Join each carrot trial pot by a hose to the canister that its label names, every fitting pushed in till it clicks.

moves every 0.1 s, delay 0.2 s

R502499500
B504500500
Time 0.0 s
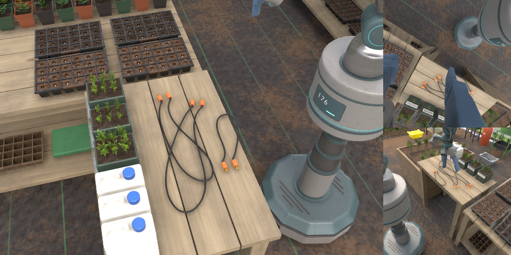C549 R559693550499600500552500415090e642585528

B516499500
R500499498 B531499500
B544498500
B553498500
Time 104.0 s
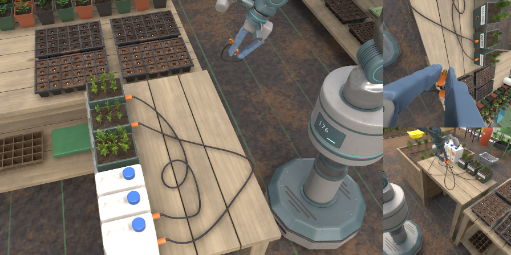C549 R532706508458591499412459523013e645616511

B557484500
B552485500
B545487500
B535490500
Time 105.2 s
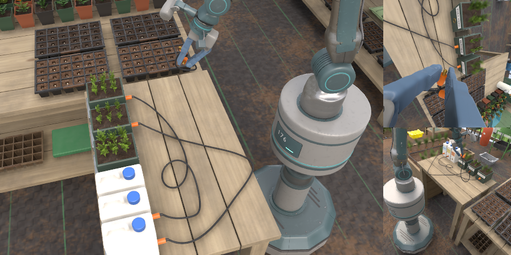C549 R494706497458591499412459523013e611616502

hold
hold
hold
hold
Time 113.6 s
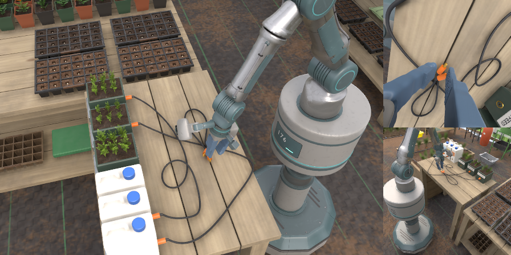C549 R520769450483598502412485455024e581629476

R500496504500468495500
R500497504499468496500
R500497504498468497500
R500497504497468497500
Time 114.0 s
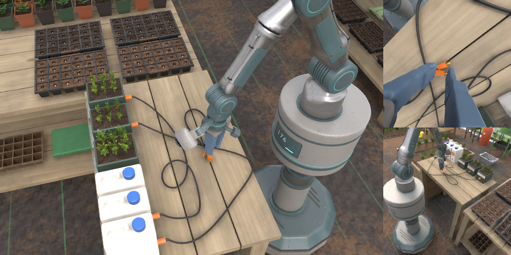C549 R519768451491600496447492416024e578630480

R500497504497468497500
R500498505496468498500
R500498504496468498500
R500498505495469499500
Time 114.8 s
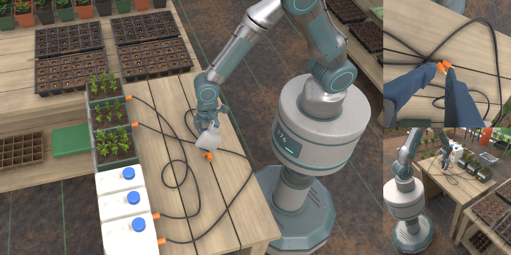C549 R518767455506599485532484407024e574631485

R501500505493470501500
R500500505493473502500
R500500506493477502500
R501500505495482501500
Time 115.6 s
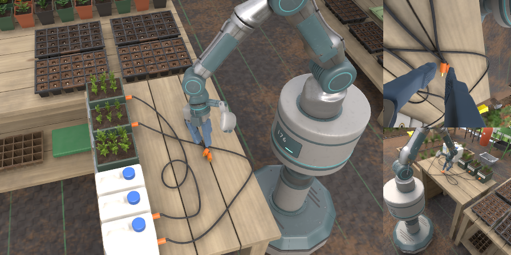C549 R517768460518595476587473459024e567635489

hold
hold
hold
R501502496501499500497
R501505492503498501500
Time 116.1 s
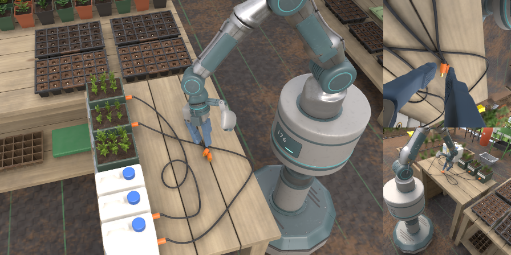C549 R517768460518595476588473460024e567635489

R501507490504498501500
R502508489504498501500
R502508490504498501500
R501508492503498501500
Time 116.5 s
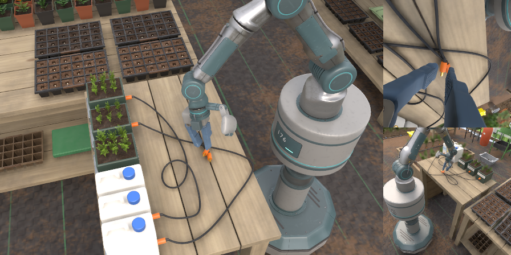C549 R517771456518596480589475461021e565637485

R501508495503498501500
R501508498503499501500
R500506500503500500500
R499505501503500500500
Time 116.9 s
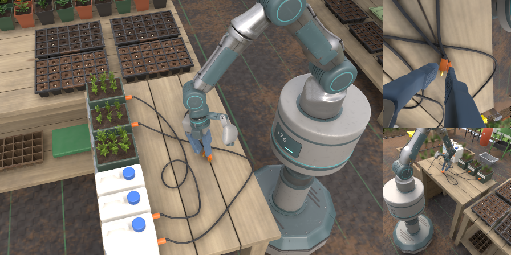C549 R517774453518597485590478462021e564638482

R497503502
R496501502
R495500503499501500500
R495501503497502501500
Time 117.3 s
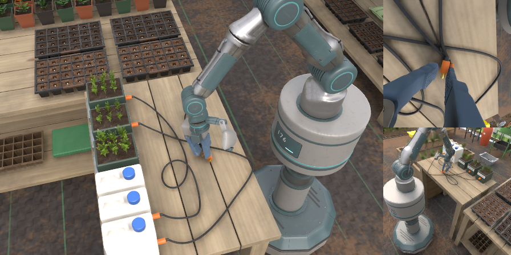C549 R516777454518598489590479462021e562640480

R495503502496503502500
R496503502495503503500
R497504502494504503500
R496505502494505502500
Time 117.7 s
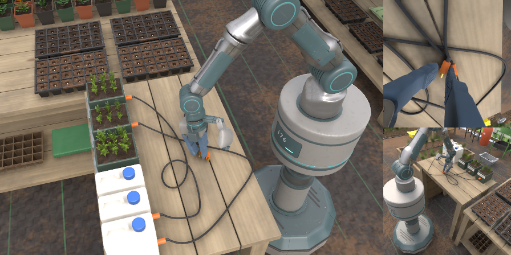C549 R514778455516598485589479460021e561641482

R495506503494506502500
R496506503493507502500
R497504504494506503500
R497501503495505503500
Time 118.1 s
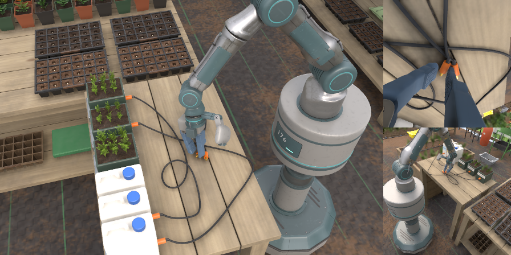C549 R510779455511596474586478455021e560641487

R497498502497503502500
R498498502498502501500
R499498501499501501500
hold
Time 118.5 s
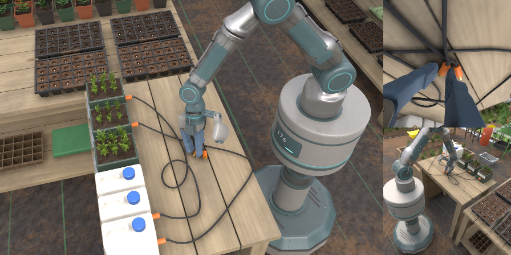C549 R509780457507594468584477451021e559641489

hold
hold
hold
R501499499
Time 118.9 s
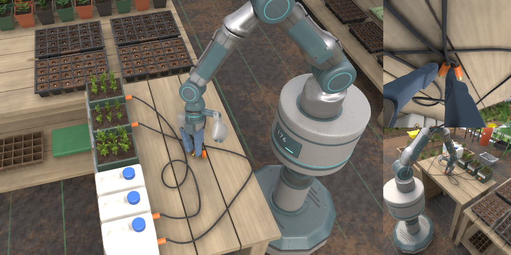C549 R509780457506594467584477450021e559641489

hold
hold
hold
hold
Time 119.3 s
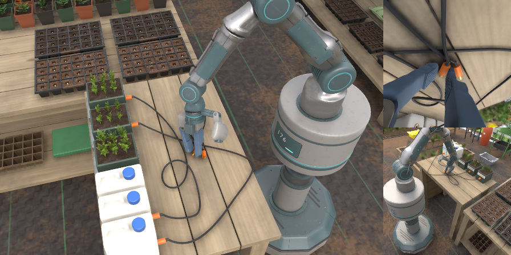C549 R509780457506594467584477450021e559641489

R502500500500500500496
R502501501500500500479
R502501501
hold
hold
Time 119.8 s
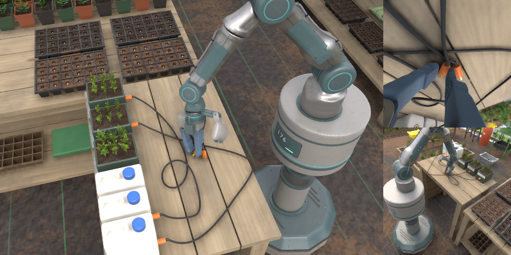C549 R509780457506594467584477450014e559641489

hold
hold
hold
R501496499
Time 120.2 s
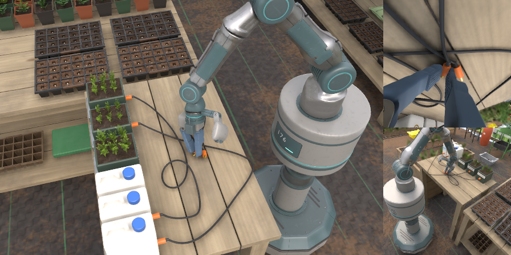C549 R509780457506594467584477450012e559641489

R500493499
R498488498
R496485498500501501500
R490484498500504500500
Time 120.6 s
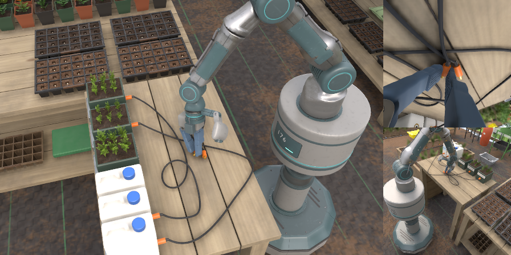C549 R509779457506594467584477450011e560641489

R483485498500508500500
R477490499499513500500
R475495499499516500500
R474498500499517501500
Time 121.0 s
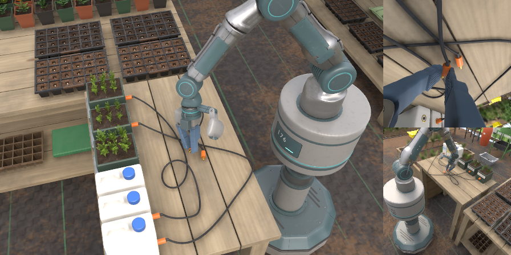C549 R504773456504594467580477445011e561639490

R475499500499517501500
R475501500499516501500
R475503499499515501500
R480508497500511501500
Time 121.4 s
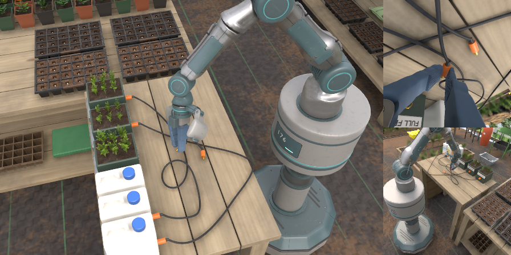C549 R491772456494594465562476425011e558642490

R486512496500506501500
R492513496
R496510497
R498506498
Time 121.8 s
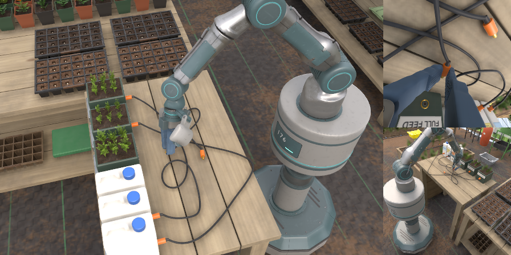C549 R482777455489593466551476418011e553647489

R500503499
R501501499
R501499499500500500510
hold
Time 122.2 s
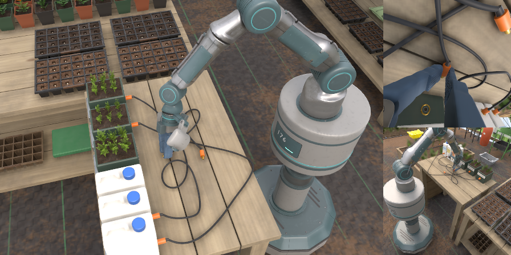C549 R481780454489593466551476418011e552649488

hold
hold
R502499500
R504499501
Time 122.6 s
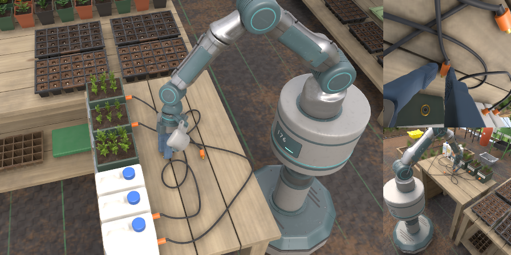C549 R481780454489593466551476418021e551649488

R506498503
R507498503
R507498502
R505499501
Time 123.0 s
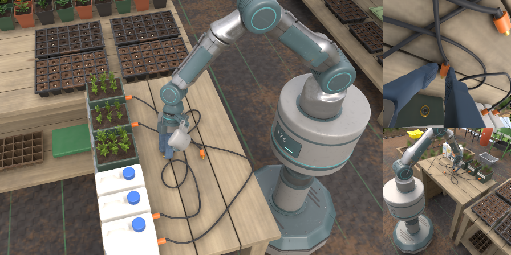C549 R482780455489593466551476418021e552648489

R503499501
hold
R502498500
hold
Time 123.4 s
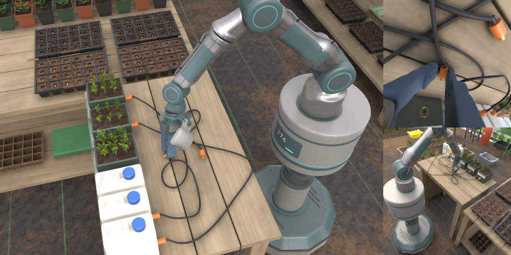C549 R484780456489593466551476418021e553647489

hold
hold
R503498501499499499500
R505498502497498497500
R506499502496497496500
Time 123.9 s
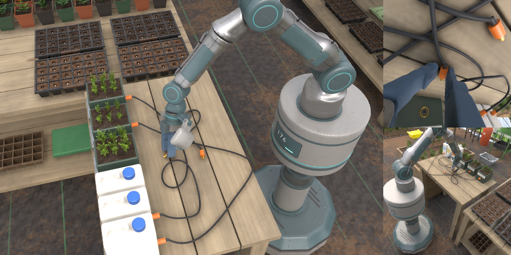C549 R484780456489593466551476418021e553647489

R506500502497497497495
R504501502499498498500
R503502501
hold
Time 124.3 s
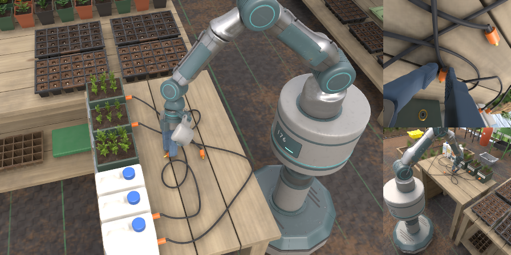C549 R486780457495592461553470421018e551648491

R501500499
R501500499500500500484
hold
hold
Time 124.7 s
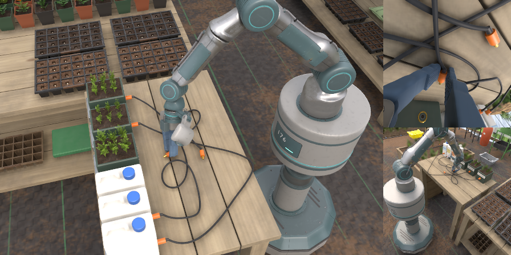C549 R486781457496592461553469421013e551649491

hold
hold
hold
R501496500
R501493500
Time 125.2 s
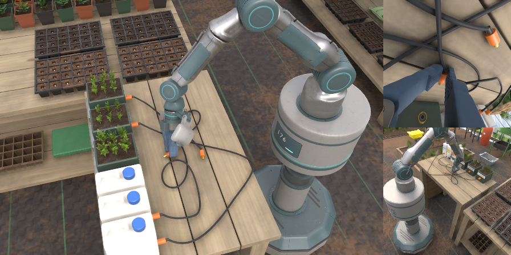C549 R486781457496592461553469421012e551649491

R500487499500501500500
R498484498501503501500
R492484495502507501500
R487487492503511502500
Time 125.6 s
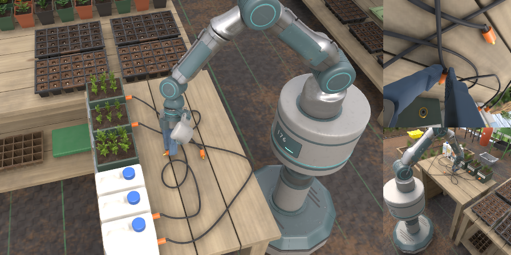C549 R485776456494592462552470420012e553647491

R482491490504513502500
R482494490504514503500
R482496492503512503500
R484497493502509502500
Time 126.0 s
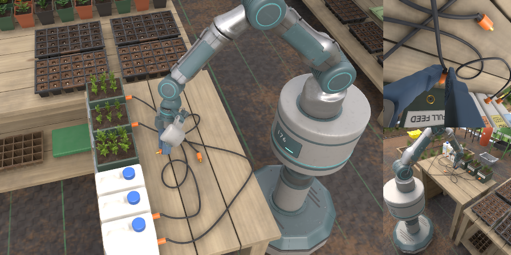C549 R478773453485594468536475410012e555646487

R487499496501505501500
R491499497500502501500
R495498498
R498498498
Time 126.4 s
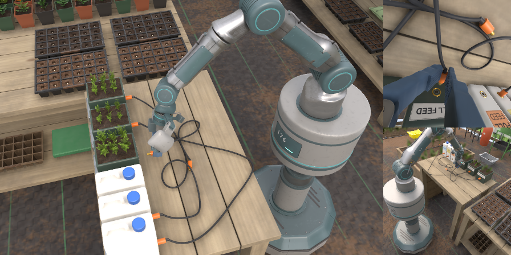C549 R472773451481594471529477407012e553647485

R500499499
hold
R501499500
hold
hold
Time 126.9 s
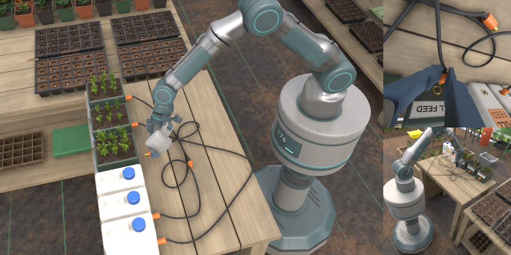C549 R470773450481594471529477407012e553648485

R497499499
R493499499501499499500
R491500499
R491499498501499499500
R492498498
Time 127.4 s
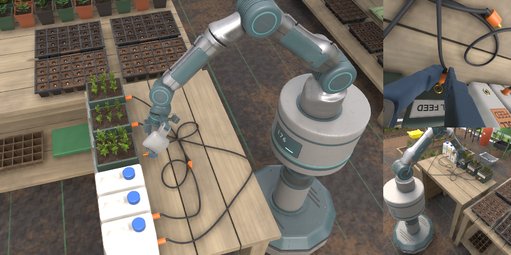C549 R467773450482594472529478407012e551651485

R494498497
R495498497
R495499498
R493499498
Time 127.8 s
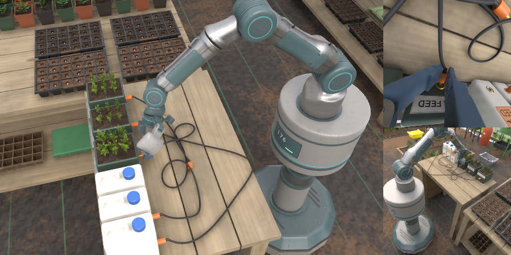C549 R464773449483595472530478407012e549653484

R491499497499500501500
R489500497
R490499498500500502500
R487499497
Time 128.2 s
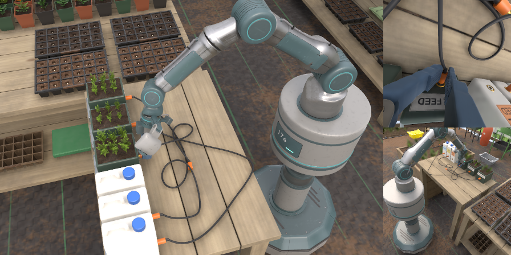C549 R463773448484595472530477407012e548654484

R485498496499500503500
R483498496499500504500
R481498496
R481498496499501505500
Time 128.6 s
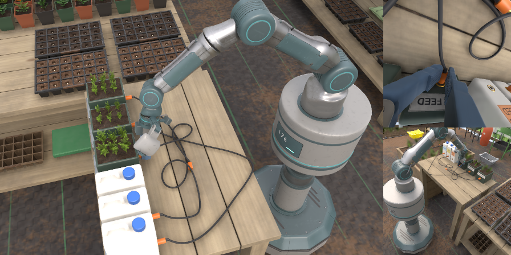C549 R462773448485595472530477407012e547656483

R485498497
R490499498499500503500
R495499500
R498499501500500502500
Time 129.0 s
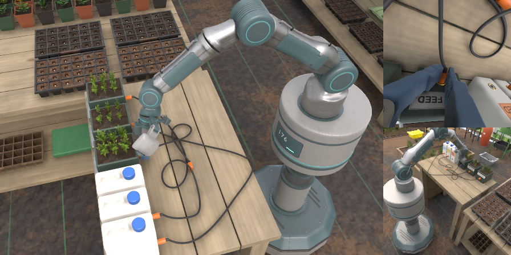C549 R461773448484595472530477407012e546657483

R501499502
R502499501
hold
hold
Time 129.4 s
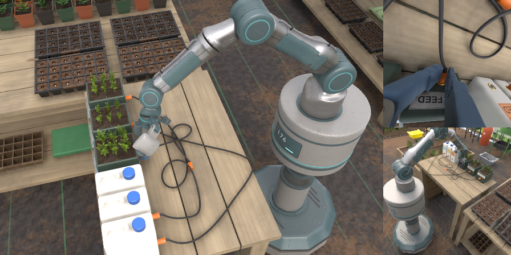C549 R461773448483594471530477407012e547655484

R501499501
R501499500500500500513
hold
hold
hold
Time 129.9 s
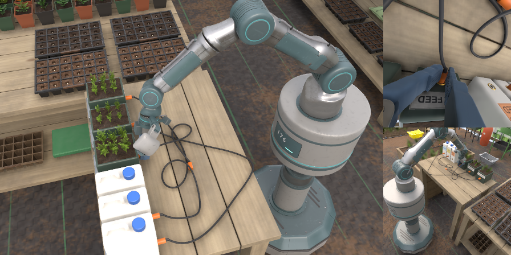C549 R461773448483594471531477408015e547655484

R501498501
R502494502
R503488504
R508476505
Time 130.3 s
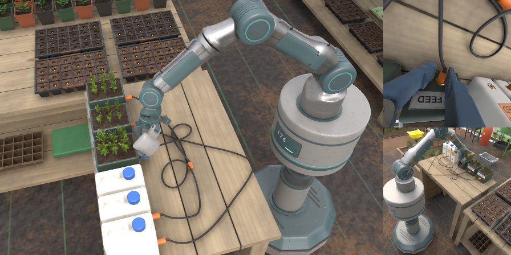C549 R462773448483594471530477407025e547655484

R514467505501498500500
R523466503504488503500
R530473501507477506500
R533484501509472509500
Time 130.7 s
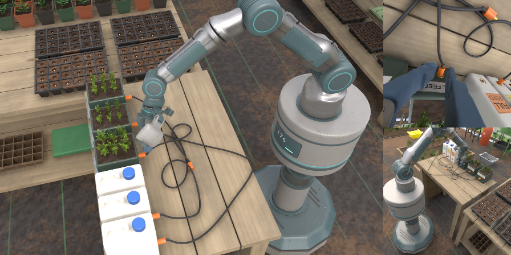C549 R465762450483594472534479408025e552648485

R530493502510471511500
R528498502510471511500
R527499502509471510500
R528500502507469504500
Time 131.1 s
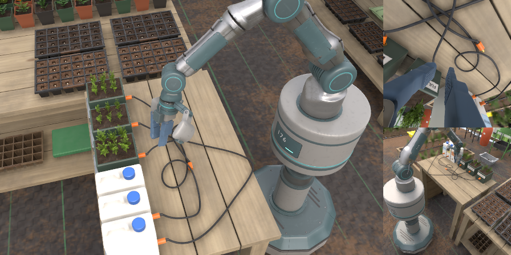C549 R478756451479595477570498429025e564638485

R529502502505468498500
R529505501502469493500
R530507500499469489500
R529513498498469488500
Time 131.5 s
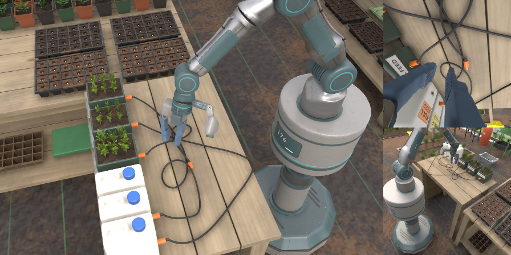C549 R491757451486596478595507469025e570633486

R528519496497471490500
R522522494498480494500
R513520495499489498500
R507513496
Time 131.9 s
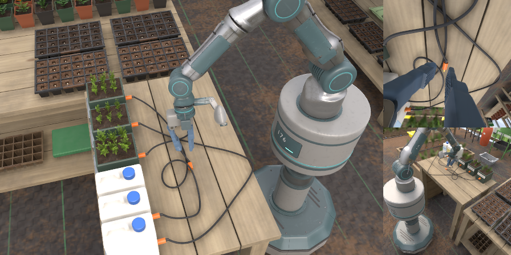C549 R502764450511596474599492513025e564637486

R504506498500499500500
R502502499
R501500500
hold
